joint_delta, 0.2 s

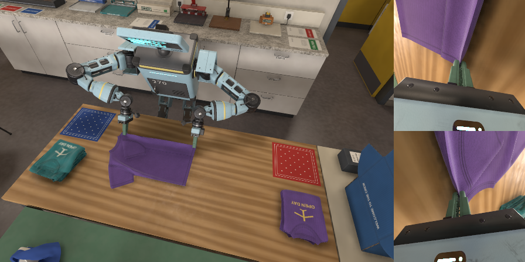R joints 124 44 -123 136 39 -73 15, 439 -185 827, 52 0 -86, 86 0 52, 4. L joints 83 65 -77 138 36 -79 -15, 437 260 828, 52 0 -85, -85 1 -52, 4. Torso joints 390. Base. Camera 1240 407 1865, -66 -11 -74, -21 98 4

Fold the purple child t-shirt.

R497501502509512495503502 L498503501507518490504501 B500500500
